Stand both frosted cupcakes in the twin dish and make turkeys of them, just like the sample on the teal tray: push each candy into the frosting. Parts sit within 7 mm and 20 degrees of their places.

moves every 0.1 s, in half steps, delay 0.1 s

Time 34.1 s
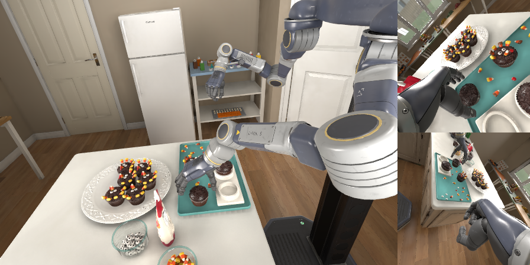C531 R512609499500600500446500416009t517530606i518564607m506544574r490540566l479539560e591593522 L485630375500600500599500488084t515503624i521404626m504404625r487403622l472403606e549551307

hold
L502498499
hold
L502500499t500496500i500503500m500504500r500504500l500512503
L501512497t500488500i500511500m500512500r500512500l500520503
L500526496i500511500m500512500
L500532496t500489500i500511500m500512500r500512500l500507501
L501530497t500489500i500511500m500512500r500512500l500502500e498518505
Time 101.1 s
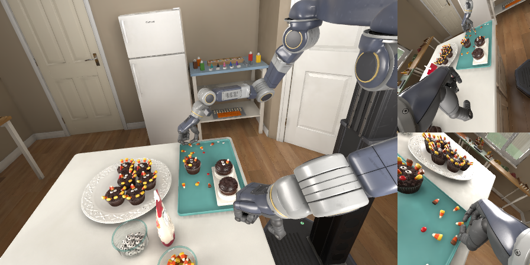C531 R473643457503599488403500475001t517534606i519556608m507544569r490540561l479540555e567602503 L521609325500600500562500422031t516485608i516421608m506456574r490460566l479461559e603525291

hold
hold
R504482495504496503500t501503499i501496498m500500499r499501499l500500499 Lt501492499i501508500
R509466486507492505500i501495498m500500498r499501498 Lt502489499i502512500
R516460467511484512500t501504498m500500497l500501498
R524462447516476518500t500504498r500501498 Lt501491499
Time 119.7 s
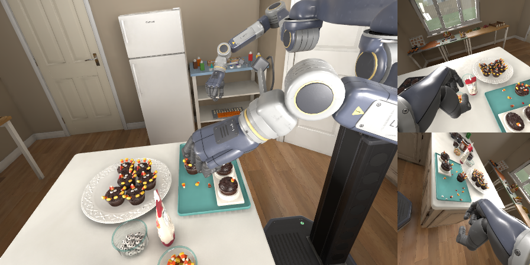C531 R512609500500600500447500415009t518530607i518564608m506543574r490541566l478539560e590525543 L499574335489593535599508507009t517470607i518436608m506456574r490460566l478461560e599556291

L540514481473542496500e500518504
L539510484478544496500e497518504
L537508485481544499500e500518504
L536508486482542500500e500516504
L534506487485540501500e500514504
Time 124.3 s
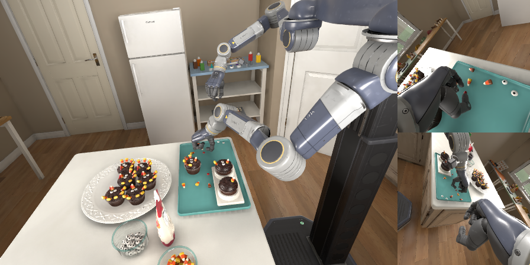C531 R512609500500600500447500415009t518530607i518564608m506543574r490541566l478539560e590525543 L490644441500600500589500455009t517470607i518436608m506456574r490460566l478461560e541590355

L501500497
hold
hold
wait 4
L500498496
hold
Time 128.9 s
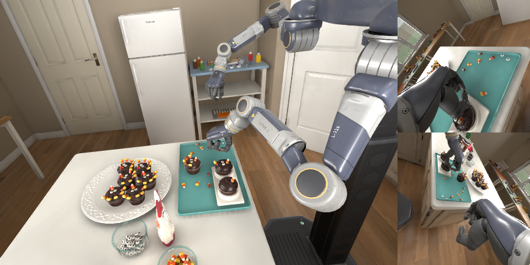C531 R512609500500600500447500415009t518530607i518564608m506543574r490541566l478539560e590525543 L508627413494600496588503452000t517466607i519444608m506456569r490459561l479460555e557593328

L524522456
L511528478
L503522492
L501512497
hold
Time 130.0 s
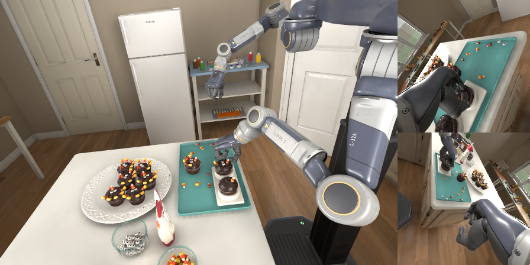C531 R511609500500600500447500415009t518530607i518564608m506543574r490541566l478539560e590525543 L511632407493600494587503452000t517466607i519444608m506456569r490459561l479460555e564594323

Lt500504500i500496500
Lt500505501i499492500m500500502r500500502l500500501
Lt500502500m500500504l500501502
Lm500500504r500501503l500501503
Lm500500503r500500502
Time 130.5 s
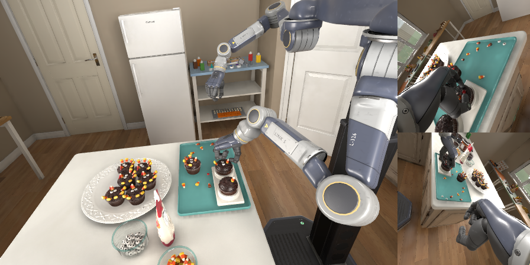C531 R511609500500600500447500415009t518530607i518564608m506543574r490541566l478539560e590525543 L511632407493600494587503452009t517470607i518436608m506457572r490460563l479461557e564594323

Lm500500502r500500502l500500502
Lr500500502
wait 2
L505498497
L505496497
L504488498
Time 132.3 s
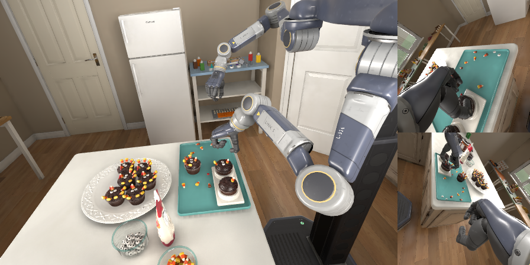C531 R512609500500600500447500415009t518530607i518564608m506543574r490541566l478539560e590525543 L510625419499600494581497442036t516487615i515415620m506457574r490460566l478461559e548589335

L483518610498530488500t500506506e433470587
L483524606496530488500e445472590
L485534584498524492500t501501500e466480577
L490540559499518494500t501502500
L495538530t499502500
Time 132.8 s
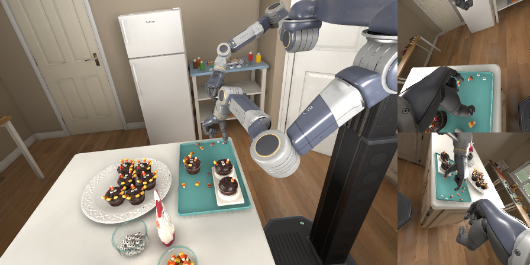C531 R511609500500600500447500415009t518530607i518564608m506543574r490541566l478539560e590525543 L505632446508599489563487424048t516496624i515410625m506457574r490460566l478461559e535583356

L499532507
L502518499
L501506497500502500500
L501500497500502500500
hold
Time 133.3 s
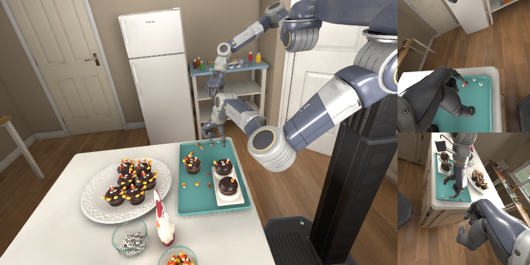C531 R512609500500600500447500415009t518530607i518564608m506543574r490541566l478539560e590525543 L505637449509599489561486422049t515497624i515410625m506457574r490460566l478461559e536584358

hold
hold
L504508498
L502516499
L502512499
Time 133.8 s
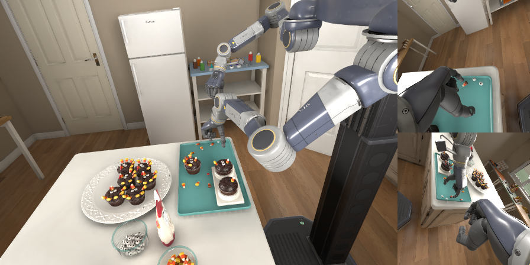C531 R511609500500600500447500415009t518530607i518564608m506543574r490541566l478539560e590525543 L505639449509599489561486422049t515497624i515410625m506457574r490460566l478461559e536585358

L504504495
L509500486
L512498476
L514498470
L516500469
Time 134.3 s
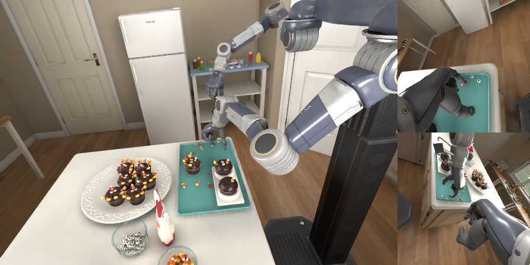C531 R511609500500600500447500415009t518530607i518564608m506543574r490541566l478539560e590525543 L506640446508599489561486422049t515497624i515410625m506457574r490460566l478461559e538587354

L516500469e508504473
L513496473
L510490484
L505486493
hold
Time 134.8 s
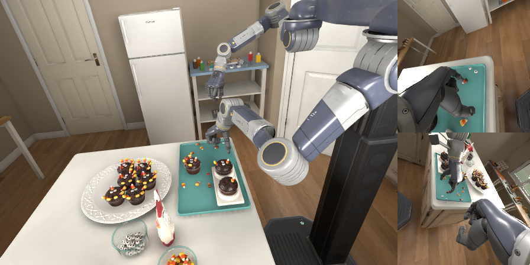C531 R511609500500600500447500415009t518530607i518564608m506543574r490541566l478539560e590525543 L509639440508599489561486422049t515497624i515410625m506457574r490460566l478461559e540587349

hold
L502498499
hold
L502496499t500499499i499503496
L502488499500502504500t501493494i501512483
L500480504498508510500t501488485i501512483
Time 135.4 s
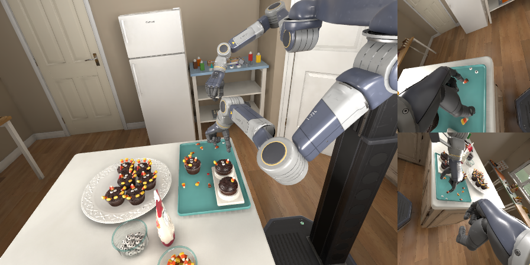C531 R511609500500600500447500415009t518530607i518564608m506543574r490541566l478539560e590525543 L509637440508599489561486422047t515496624i515412623m506457574r490460566l478461559e540587349

L497484511494518519500t500489484i501510487
L496496518491528530500t501491487i501509496
L494508523492536540500t501490495i501511500
L495516525495540543500t501491498i501510500e494494505
L497522520497534538500t501489500i501505500e498498501
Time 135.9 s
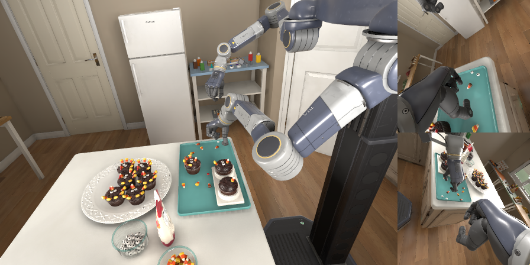C531 R511609500500600500447500415009t518530607i518564608m506543574r490541566l478539560e590525543 L506636445479597484543495410020t517479607i517431608m506457574r490460566l478461559e537584351

L496524513500528530500t500499500i500501499
L499526507500518518500t499503499i500501499m500500498r500500498l501500499
L500524500t500501499i500502500m500500501r499500500l501500500
L502514499t500497500m500500501
Lr500500501
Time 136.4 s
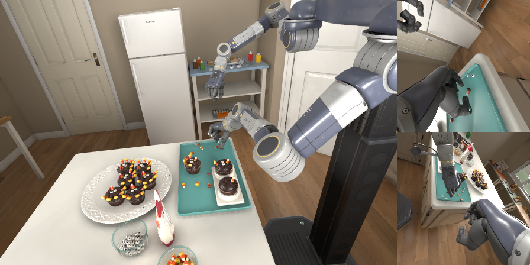C531 R511609500500600500447500415009t518530607i518564608m506543574r490541566l478539560e590525543 L504643448460591489527500404014t517475606i518435607m507457574r490460565l479461559e538586351

L504500498501500502500t501496500
Lt500499499i500502499m500500499r500500499
Lt501498500i500500501m499500500r500499500
L501498497t500500499i500502499m500500499r500500499
Lt500499500i500499500m500500501r500500501
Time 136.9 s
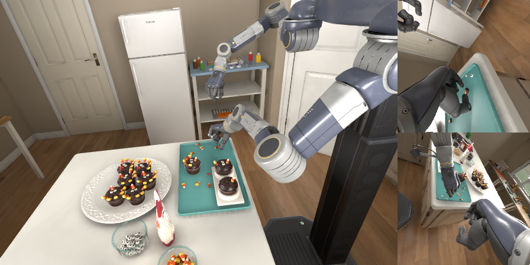C531 R511609500500600500447500415009t518530607i518564608m506543574r490541566l478539560e590525543 L504643448459591489527500404009t517470606i518437607m506457574r490460566l479461559e539586351

hold
L502500499t500497501i500504501
L501508502t500496501
L502516504t500496500
Lt500496500i501506500
L502504499i501506500
L502500499
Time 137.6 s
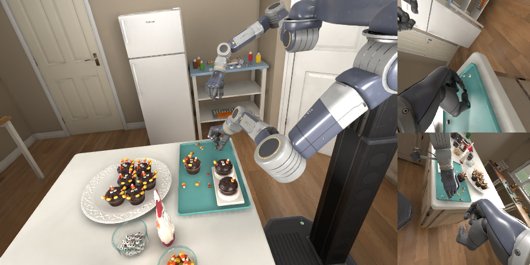C531 R511609500500600500447500415009t518530607i518564608m506543574r490541566l478539560e590525543 L504645449459590489527500404001t517466607i518442609m506457575r490460566l479461559e539587352

Lt500501499i500502498m500500499r500500499
Lt500500498m500500497r500500497l500500498
Lt501499498
L504498498t501496499i501503499m500500497r500500497l500500497
L502494499t501497499m500500497r500499497
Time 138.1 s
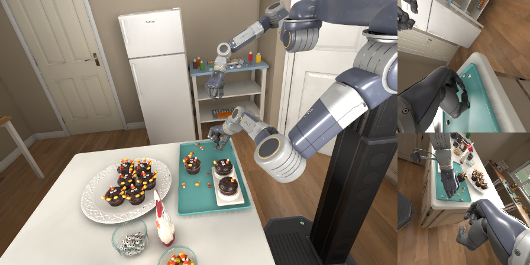C531 R511609500500600500447500415009t518530607i518564608m506543574r490541566l478539560e590525543 L504645449459591489527500404002t517467606i519443608m506457572r490460564l479461557e539587352

L502488499500498500500m500500497l500499498
L502482499i500503499
L504486498500500500500
hold
L501498497
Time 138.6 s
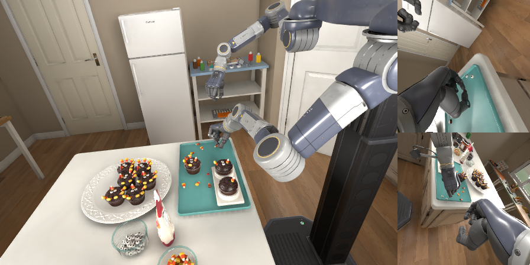C531 R511609500500600500447500415009t518530607i518564608m506543574r490541566l478539560e590525543 L504643449459591488527500404001t518466606i518443609m507457569r490459561l478460555e539587352

hold
L501496497
L502484495502496499500m500499499r500499499
L500472491504490495500l500500499
L497466481511480490500i501504498e502500487
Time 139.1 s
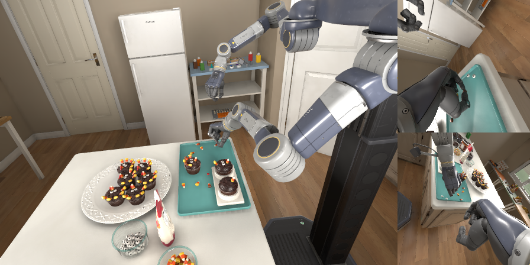C531 R511609500500600500447500415009t518530607i518564608m506543574r490541566l478539560e590525543 L504640448461591488531501405002t518466606i518443609m507456568r490458561l478460555e539586351

L494466471516468487500m500500499e514510479
L491468462521456484500e529524474
L490472455526450484500e542536473
L490474451529446487500e553544472
L492476450531444490500e563546478
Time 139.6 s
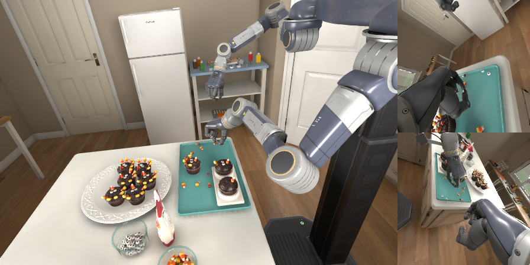C531 R511609500500600500447500415009t518530607i518564608m506543574r490541566l478539560e590525543 L502632438477597497566513427002t518466606i519444609m507456567r490458560l478460554e548594344

L493480447532444492500e573548484
L493482447534442496500e579550492
L494484449532442501500
L495484448532442506500
L497486447531440508500
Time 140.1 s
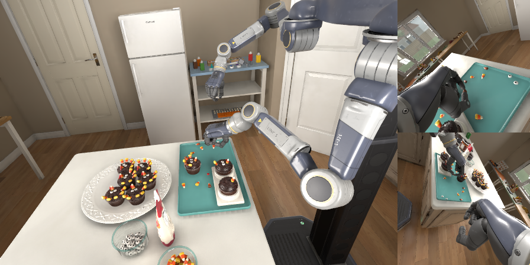C531 R511609500500600500447500415009t518530607i518564608m506543574r490541566l478539560e590525543 L499627425475596516594528478002t518466606i519444609m507456567r490458560l478460554e571607343

L500488448531438511500e597536539
L501492450528436515500e595528547
L502496452527438517500e586520552
L506502456524444519500e559510535
L508506460518450518500e522504511
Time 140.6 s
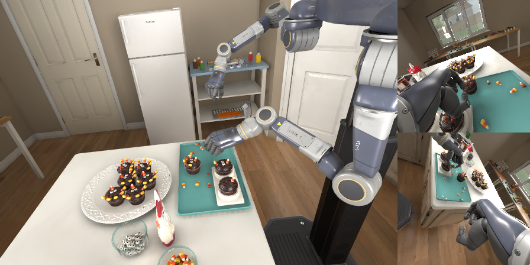C531 R512609500500600500447500415009t518530607i518564608m506543574r490541566l478539560e590525543 L499625413452585520583538540002t518466606i519444609m507456567r490458560l478460554e594614354

L512516467511466512500e489498483
L517522477506480508500e475494466
L515522481e479492468
L512516489e486494478
Le494498492
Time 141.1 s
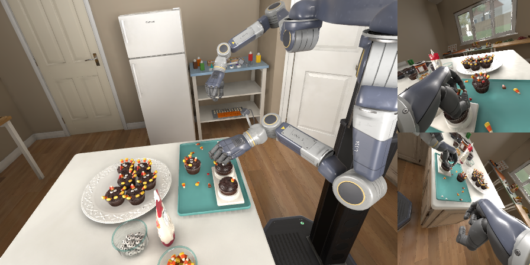C531 R511609500500600500447500415009t518530607i518564608m506543574r490541566l478539560e589525543 L501629407443580515572541556002t518466606i519444609m507456567r490458560l478460554e590613347

L502498499500500500500
hold
hold
hold
Lt500498499i500503498
Lt500499500i500501500
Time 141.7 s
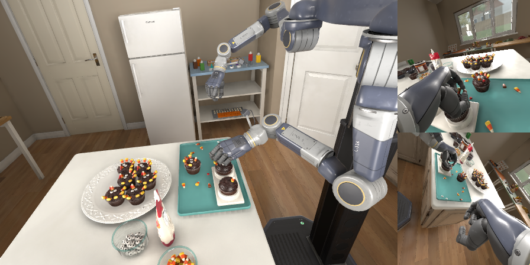C531 R511609500500600500447500415009t518530607i518564608m506543574r490541566l478539560e590525543 L501629407443581515572541556002t518466606i519444609m507456567r490458560l478460554e590613348

Lt500501500i500499500
Lt500503500i500498500
Lt500504500i500496500
Lt500506501i499493500m500500501r500500501l500500501
Lt500502500m500500504r500501503l500501502
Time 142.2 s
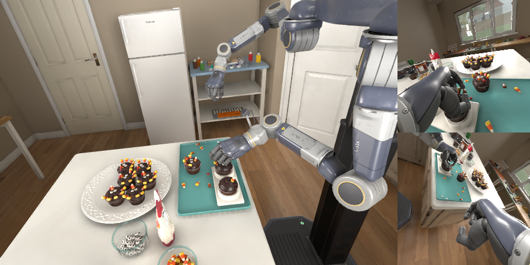C531 R511609500500600500447500415009t518530607i518564608m506543574r490541566l478539560e590525543 L501629407443581515572541556008t518470607i518440609m507456567r490458560l478460554e590613348

Li499496499m500501505r500502503l501501504
Lt500498499m500500505r500502503l501501503
Lr500500502l501501502
L504496500m500500502r500500502l500500502
L508484503
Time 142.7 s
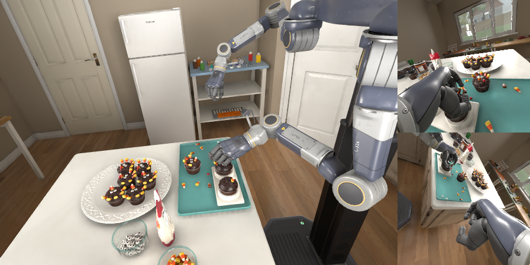C531 R511609500500600500447500415009t518530607i518564608m506543574r490541566l478539560e590525543 L501629407443581515572541556009t518470606i518436608m507456573r490460565l479461559e590613348

L511470508501502497500
L511472530502510490500r500500501
L511482551502516483500
L511498569502522478500e597498639
L510512583503524476500e564482636
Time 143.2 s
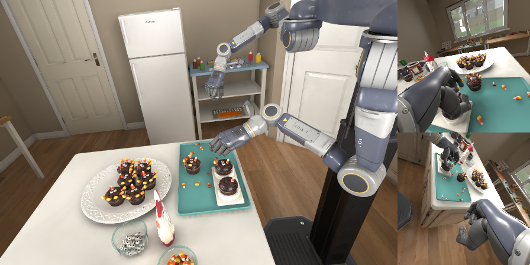C531 R512609500500600500447500415009t518530607i518564608m506543574r490541566l478539560e590525543 L504625418455587522582530548009t518470606i518436608m507457574r490460566l479461560e605614369

L503518593503526476500e535470635
L502526603503528471500e512464627
L502532607502530470500e489460608
L504536606502530470500e474458593
L506542598501526472500e467462576
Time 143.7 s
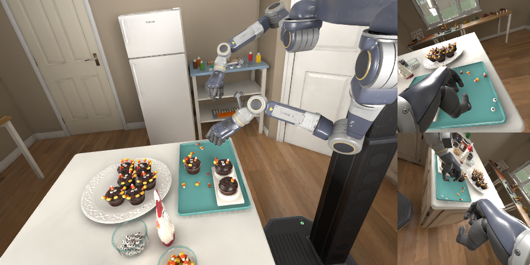C531 R511609500500600500447500415009t518530607i518564608m506543574r490541566l478539560e589525543 L506633447487594531597505525009t518470606i518436608m507457574r490460566l479461560e606604401

L508548579501522477500
L505548554500516482500
L503542523
L503528505501502497500
L505514497
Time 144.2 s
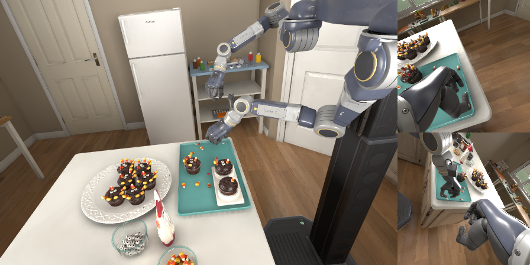C531 R511609500500600500447500415009t518530607i518564608m506543574r490541566l478539560e589525543 L507644460504595532599492513009t518470606i518436608m507457574r490460566l479461560e601600409

hold
hold
hold
hold
hold
L502506499t500497500i501503500
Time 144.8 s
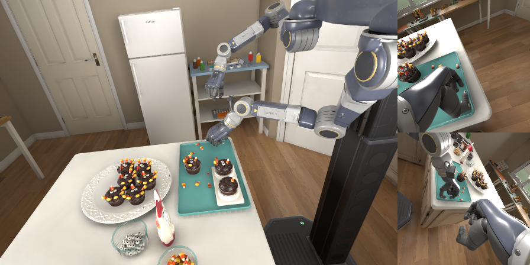C531 R511609500500600500447500415009t518530607i518564608m506543574r490541566l478539560e589525543 L507644460504595532599491513009t518470606i518436608m507457574r490460566l479461560e601600409

L502514499t500495500i501505500
hold
Li500505500
Li500505500
Li500505500
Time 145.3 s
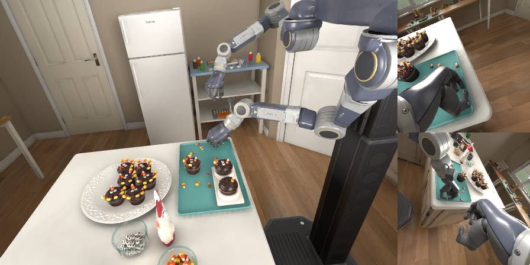C531 R511609500500600500447500415009t518530607i518564608m506543574r490541566l478539560e589525543 L507646460504595532599492513000t518465606i518442608m507457574r490460566l479461560e601600409

Lt500498500i501505500
Lt500502500i500500501
L502496499t500499499i500501499m500500499r500500499l500500499
L502492499m500500497r500500497l500500497
L502486499t500497499i500503499
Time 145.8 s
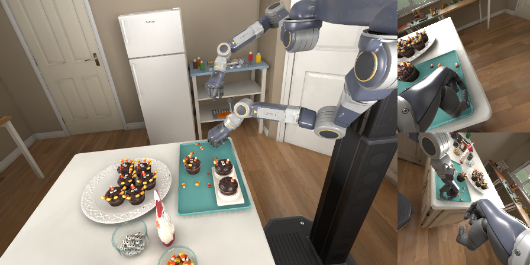C531 R511609500500600500447500415009t518530607i518564608m506543574r490541566l478539560e589525543 L507646460504595532599491513000t518465606i519445608m507457573r490460565l478461559e601600409

L504482498m500500497r500500497
L504488498m500500497l501499498
Lr500499498
L501498497
Ll500500499
hold
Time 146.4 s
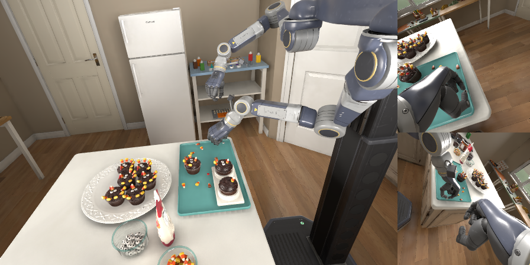C531 R511609500500600500447500415009t518530607i518564608m506543574r490541566l478539560e589525543 L507643460504595532599491513000t518465606i519445608m507457569r491459561l479460555e601600409

L502506499
L502510499
L501508497
L502504499
L504502498
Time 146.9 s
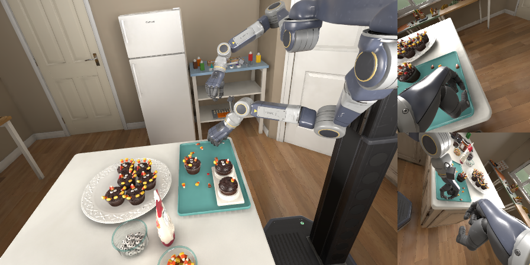C531 R511609500500600500447500415009t518530607i518564608m506543574r490541566l478539560e589525543 L507645460504595532599492513000t517465606i519445608m507457569r491459561l479460555e601600409

hold
hold
hold
L503484496e497500499
L503468492e498500501
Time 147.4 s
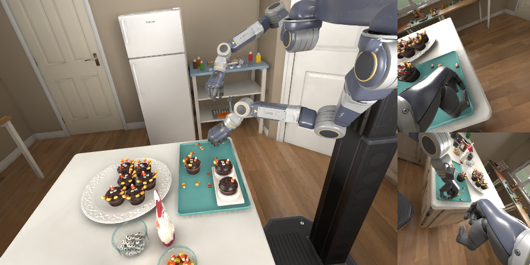C531 R511609500500600500447500415009t518530607i518564608m506543574r490541566l478539560e589525543 L507644460504595532599491513000t517465606i519445608m507457569r491459561l479460555e601600409

L507458469496502502500
L514454441494502501500
L520456408491502500500
L523460389489504501500e516528449
L525464379488504502500e512534437
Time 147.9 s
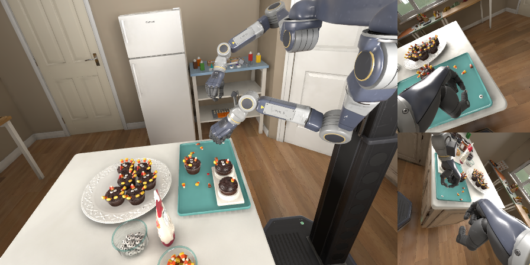C531 R512609500500600500447500415009t518530607i518564608m506543574r490541566l478539560e589525543 L510633442503596526599493512000t517465606i519445608m507457569r491459561l479460555e605604402

L525466374488502502500e508532433
L526470373488502499500e502532427
L526472378488504499500e498528418
L521480401489504501500e495522426
L516486426494502501500e493514438
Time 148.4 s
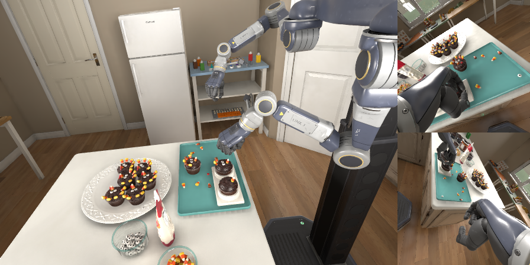C531 R511609500500600500447500415009t518530607i518564608m506543574r490541566l478539560e589525543 L517625410502599516599496510000t517465606i519445608m507457569r491459561l479460555e606612380

L515490438493502499500e488512438
L514488441e489508436
L511486440494502501500
L514486436494502501500
L517488433494500501500
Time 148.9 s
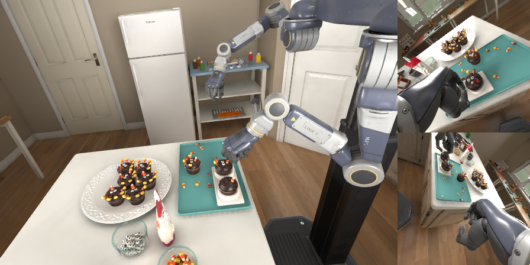C531 R511609500500600500447500415009t518530607i518564608m506543574r490541566l478539560e589525543 L519622394502599511600497508000t517465606i519445608m507457569r491459561l479460555e607614372

L518486430494500501500
L519482411492504502500
L521480390488506502500
L516484397492524502500
R503498496501500502500 L504490426498548501500
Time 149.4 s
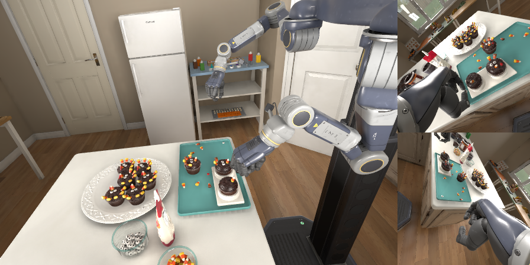C531 R512609500500600500447500415009t518530607i518564608m506543574r490541566l478539560e589525543 L524617370501600504600499500000t517465606i519445608m507457569r491459561l479460555e610612378

L492496463502566499500
L484502495505574497500
L480506513508578494500
L476508519510578493500e434490383
L477510521509576491500
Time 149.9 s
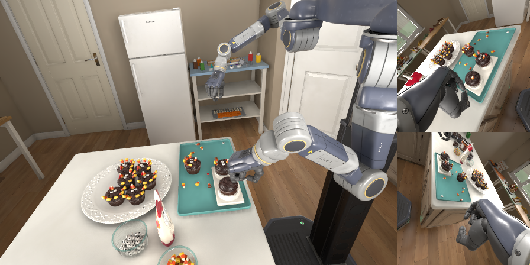C531 R512609500500600500447500415009t518530607i518564608m506543574r490541566l478539560e590525543 L519618368508599506577498437000t517465606i519445608m507457569r491459561l479460555e593614352

L478510523506576490500
L477510525506576490500
L477512525505576488500
L477514525503576489500e407444447
L477516525502576490500e403426444
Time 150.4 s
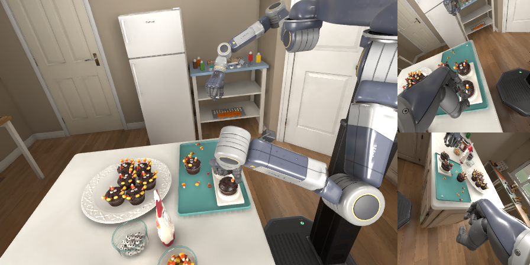C531 R512609500500600500447500415009t518530607i518564608m506543574r490541566l478539560e590525543 L513621374522598500516496401000t517465606i519445608m507457569r491459561l479460555e570602332

L480520522500570491500e406418454
L484524517498560492500e415432484
L490528512497544495500
L496532509498530496500
L500528504499516498500
